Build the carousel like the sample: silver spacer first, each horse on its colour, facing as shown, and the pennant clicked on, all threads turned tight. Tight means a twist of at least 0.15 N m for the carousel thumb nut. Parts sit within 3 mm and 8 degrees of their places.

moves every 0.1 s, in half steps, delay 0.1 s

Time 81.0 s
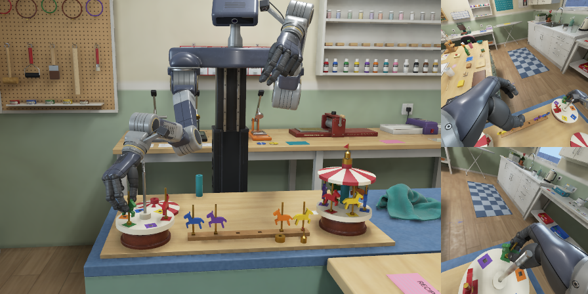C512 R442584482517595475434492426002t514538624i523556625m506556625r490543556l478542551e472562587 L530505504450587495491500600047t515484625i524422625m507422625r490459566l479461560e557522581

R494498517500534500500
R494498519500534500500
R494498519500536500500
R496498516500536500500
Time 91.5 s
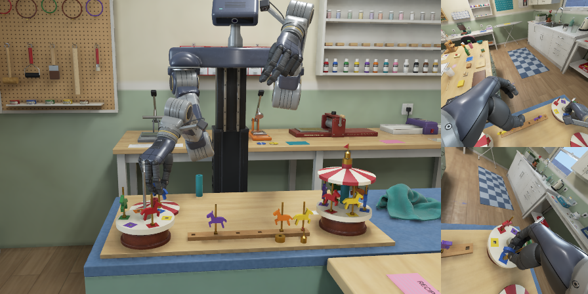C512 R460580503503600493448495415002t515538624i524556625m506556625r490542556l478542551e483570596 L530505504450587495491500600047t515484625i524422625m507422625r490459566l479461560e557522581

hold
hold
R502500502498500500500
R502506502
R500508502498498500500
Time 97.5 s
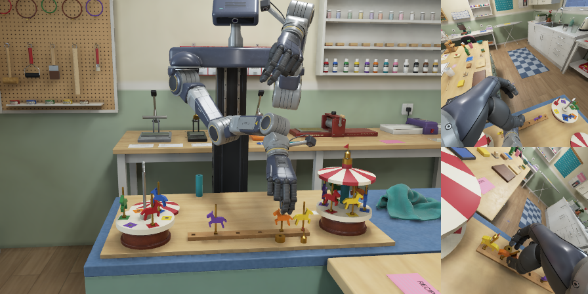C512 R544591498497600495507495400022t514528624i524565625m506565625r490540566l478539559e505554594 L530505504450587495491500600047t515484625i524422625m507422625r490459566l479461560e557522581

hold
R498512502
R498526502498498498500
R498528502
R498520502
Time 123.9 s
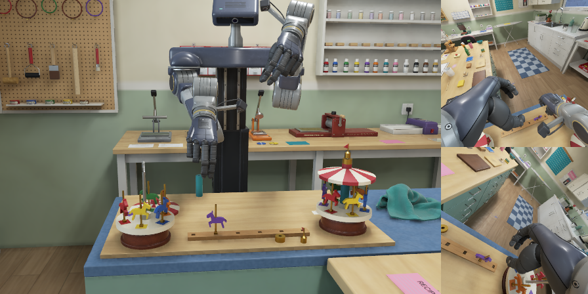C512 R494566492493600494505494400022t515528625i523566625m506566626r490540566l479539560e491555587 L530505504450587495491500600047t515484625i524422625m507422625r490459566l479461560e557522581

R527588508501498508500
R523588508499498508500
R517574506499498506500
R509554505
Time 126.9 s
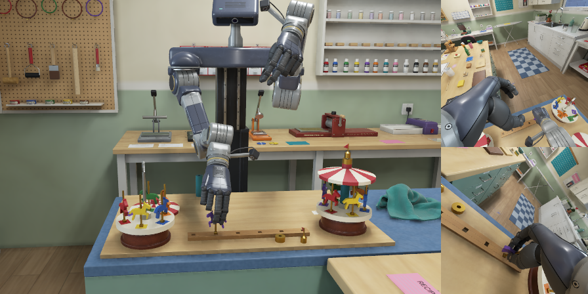C512 R499597493487599494507495400005t515536625i524557626m507555626r490540566l479539560e490568597 L530505504450587495491500600047t515484625i524422625m507422625r490459566l479461560e557522581

Rt501514495i499496497m499494496r500500498l500501498
Rt502521492i498493496m499491495r500500497l501500497
R498496502t502521492i498492497m499490495r500500497l501501497
R500490502i498491497r500500497l501501497
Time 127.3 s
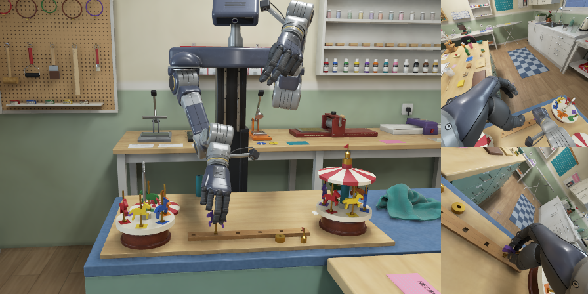C512 R499597493486599494507495400003t515538624i523556625m506555625r490540564l479539557e490568597 L530505504450587495491500600047t515484625i524422625m507422625r490459566l479461560e557522581

R500480502r500500497
R500474504r500500497l500500498
R498472504r500500497l500500498
R491470511500496500500
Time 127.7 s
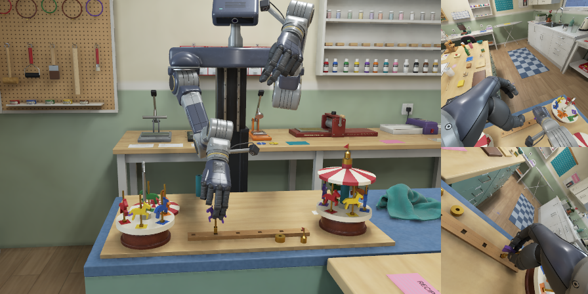C512 R499593493487599494507495400003t515538624i523556625m506555625r490540560l479540554e490567596 L530505504450587495491500600047t515484625i524422625m507422625r490459566l479461560e557522581

R480468522500494500500r500501498l500501498e502502504
R465460533500492500500
R456450544500488500500
R445442553500486500500r499501499l500501499
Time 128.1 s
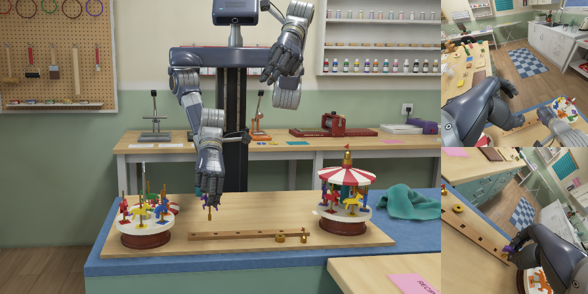C512 R494585498487599493513494401002t515538624i523556625m506555625r490541558l479541552e490568597 L530505504450587495491500600047t515484625i524422625m507422625r490459566l479461560e557522581

R439438558502484500500
R437434556502484500500
R433436554500482500500r500501499
R424442545500476500500
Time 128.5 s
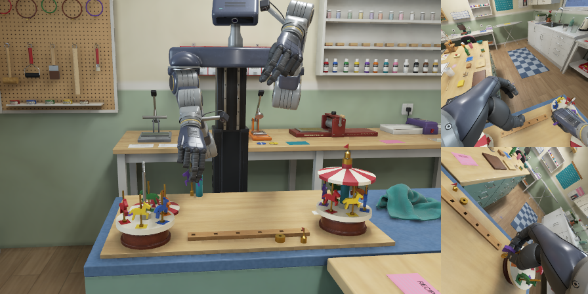C512 R483573509488599491523494403002t515538624i523556625m506555625r490542557l478542551e486570598 L530505504450587495491500600047t515484625i524422625m507422625r490459566l479461560e557522581

R415448532502472500500
R405456519502468502500
R403462511500466500500
R408468506500466500500
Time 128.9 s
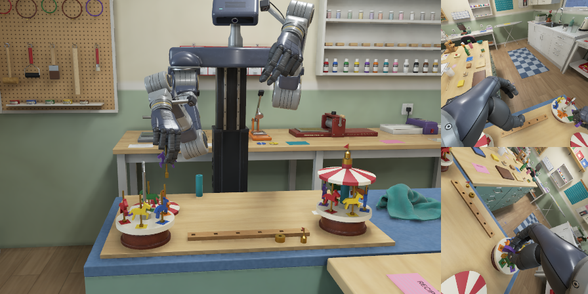C512 R462561516490599489546495411002t515538624i523556625m506555625r490542556l478542551e478567592 L530505504450587495491500600047t515484625i524422625m507422625r490459566l479461560e557522581

R420474503500470500500
R436486500500474500500
R451500492500474500500e464472479
R468518481500476500500
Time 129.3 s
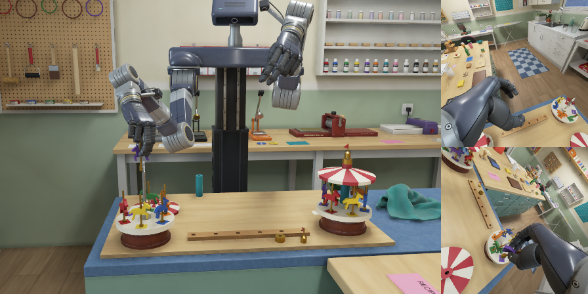C512 R445557516493599487564494424002t515538624i523556625m506555625r490542556l478542551e465559584 L530505504450587495491500600047t515484625i524422625m507422625r490459566l479461560e557522581

R479534472500476500500
R486552461500474502500
R494566452498474502500t501519493r500501499
R496566454498476500500
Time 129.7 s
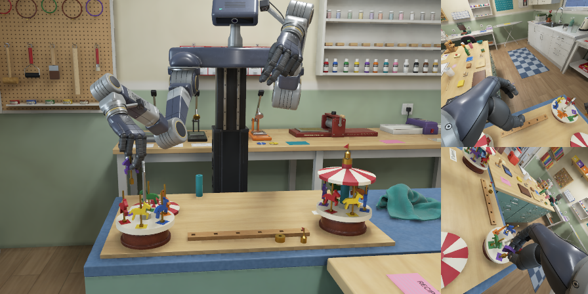C512 R441567508495599486578495438002t515538624i523556625m506555625r490542556l478542551e459555582 L530505504450587495491500600047t515484625i524422625m507422625r490459566l479461560e557522581

R498558462498478500500
R500548476498486500500
R501536490498494500500
R502518500
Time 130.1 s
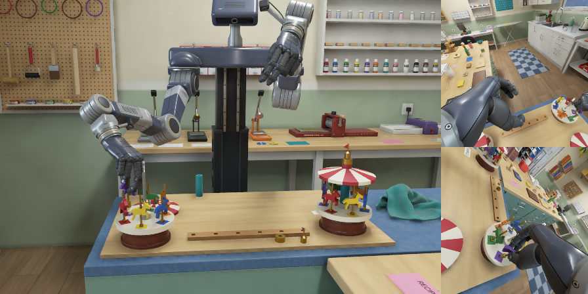C512 R440579500498599485586494449002t515538624i523556625m507555625r490543556l478542551e454552580 L530505503450587495491500600047t515484625i524422625m507422625r490459566l479461560e557522581

hold
hold
hold
hold
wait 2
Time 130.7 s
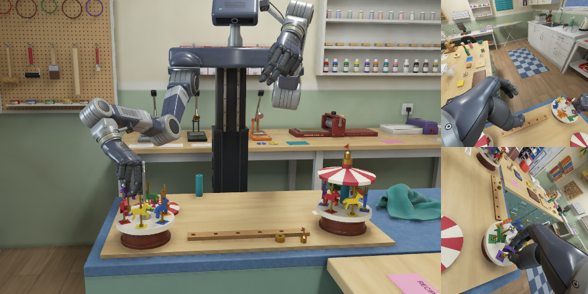C512 R440581500498599485586494449002t515538624i523556625m507555625r490543556l478542551e453552581 L530505504450587495491500600047t515484625i524422625m507422625r490459566l479461560e557522581

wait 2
R504498502500496500500
R504500502500490502500
R502502504502488502500
R502504504502486502500
R502502504500488500500
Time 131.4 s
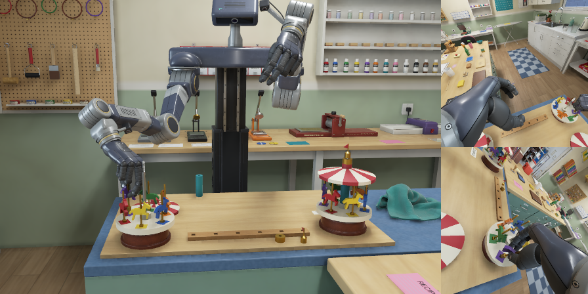C512 R440581500498599485589495454002t515538624i523556625m507555625r490543556l478542551e452550580 L530505504450587495491500600047t515484625i524422625m507422625r490459566l479461560e557522581

R502502504
R502504504
R504504502
R502504502
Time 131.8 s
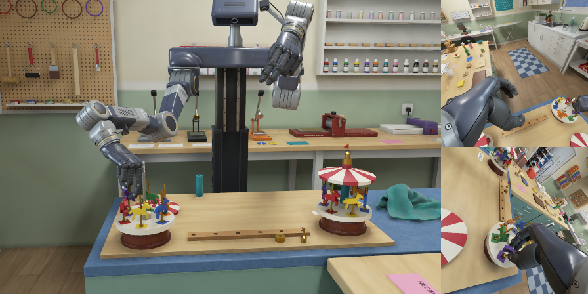C512 R440582500499599485591495459002t515538624i523556625m507555625r490543556l478542551e451549580 L530505504450587495491500600047t515484625i524422625m507422625r490459566l479461560e557522581

R502506504
R502508504
R502506502
R502504504
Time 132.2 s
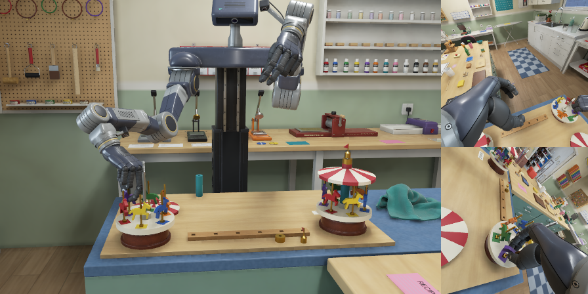C512 R440584500499599485591495459002t515538624i523556625m507555625r490543556l478542551e451550580 L530505504450587495491500600047t515484625i524422625m507422625r490459566l479461560e557522581

hold
hold
hold
R502498502t500514495i499493498m499493497
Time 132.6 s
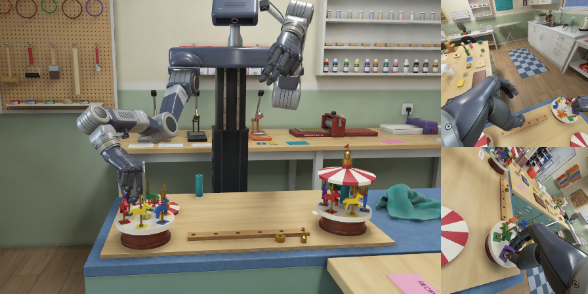C512 R440585500499599485591495459002t515538624i523556625m507555625r490543556l478542551e451550580 L530505504450587495491500600047t515484625i524422625m507422625r490459566l479461560e557522581

Rt500505499i500498499m500497499
Rt500499500i500501500m500501500
Rt500498500i500502500m500502500
Rt500497500i500503500m500503500
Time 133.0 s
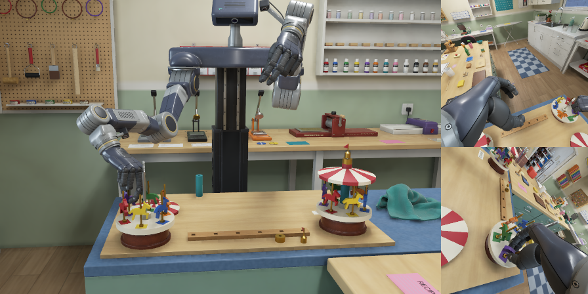C512 R440585500499599485591495459005t515536625i523557625m507556626r490543556l478542551e451550580 L530505504450587495491500600047t515484625i524422625m507422625r490459566l479461560e557522581

Rt500496500i500504500m500504500
Rt500493500i500507500m500508500r500498504l501498502
Rr500499504l500499503
Rr500498507l500498506
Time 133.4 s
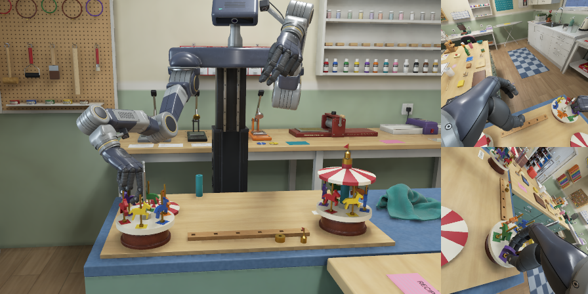C512 R440585500499599485591495459015t515532624i523562625m506561626r490542557l478541552e451550580 L530505504450587495491500600047t515484625i524422625m507422625r490459566l479461560e557522581

hold
Ri501500500r500500503l500500503
Rr500500502l501500502
R502496504r500500502
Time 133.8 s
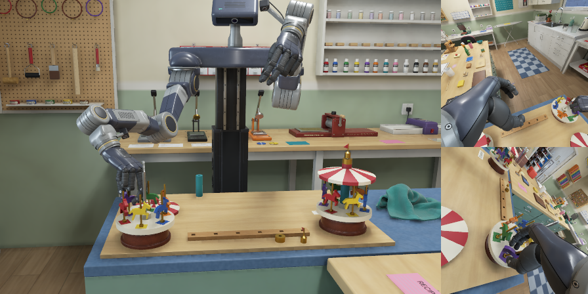C512 R440585500499599485591495459022t515528624i524565625m506565626r490541563l478540558e451550580 L530505504450587495491500600047t515484625i524422625m507422625r490459566l479461560e557522581

R502486504
R502472504r500500501l500500501
R503460506
R503456510
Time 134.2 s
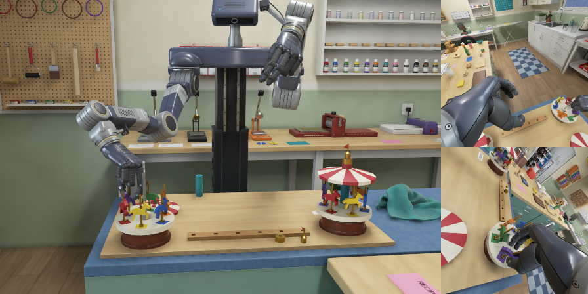C512 R440581500499599485591495459022t515528624i524565625m506565626r490541565l479539559e451549580 L530505504450587495491500600047t515484625i524422625m507422625r490459566l479461560e557522581

R504450518
R501448530
R498456546
R495466559
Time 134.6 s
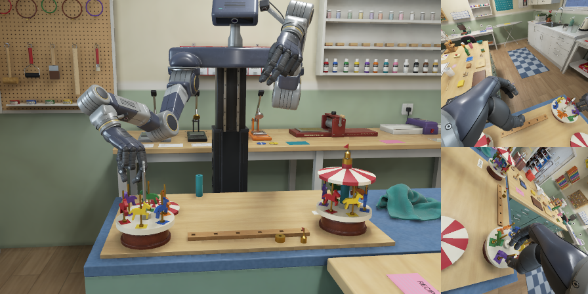C512 R440571505499599485591495459022t515528624i524565625m506565626r490541566l479539559e452549579 L530505504450587495491500600047t515484625i524422625m507422625r490459566l479461560e557522581

R495476555
R496482543
R500490524
hold
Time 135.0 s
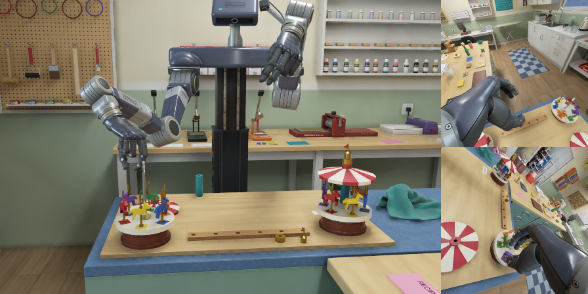C512 R439566515499599485591495459022t515528624i524565625m506565626r490541566l479539559e453554582 L530505504450587495491500600047t515484625i524422625m507422625r490459566l479461560e557522581

R502498502
hold
hold
B500494500
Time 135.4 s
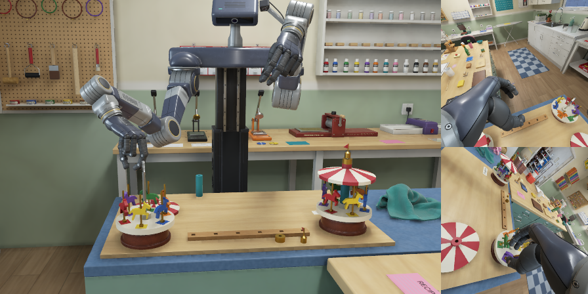C512 R439566515499599485591495459022t515528624i524565625m506565626r490541566l479539559e453554582 L530505504450587495491500600047t515484625i524422625m507422625r490459566l479461560e557522581

B500484500
B500472501
B500463501
B500454500
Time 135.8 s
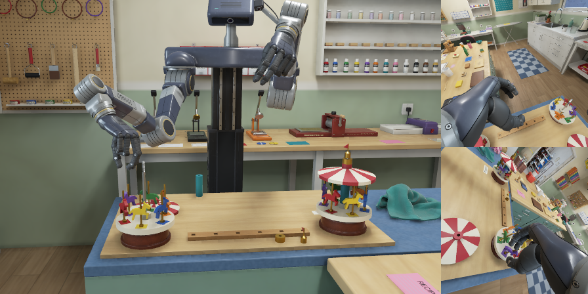C512 R432566514498599485591496459022t515528624i524565625m506565626r490541566l479539559e447554581 L523505503450586495490500600047t515484625i524422625m507422625r490459566l479461560e551522580

B500448500
R498500502500500500500 B500444501
B500443501
R502498504 B500444501
